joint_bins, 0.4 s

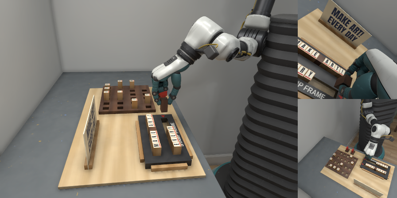R joints 14 2 87 -25 -75 45, 502 -312 106, 0 0 -100, 71 -70 0, 7, tips 15 32 124, 15 62 125, 7 45 63, -10 42 56, -22 42 51. Torso joints 448. Base. Camera 968 -14 387, -71 -54 -45, -62 79 3

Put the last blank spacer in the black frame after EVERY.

139 114 95 111 146 141 0 128 128 128 128 128 128 128 128 128 128 128 128 128 128 128 128 128 128 128
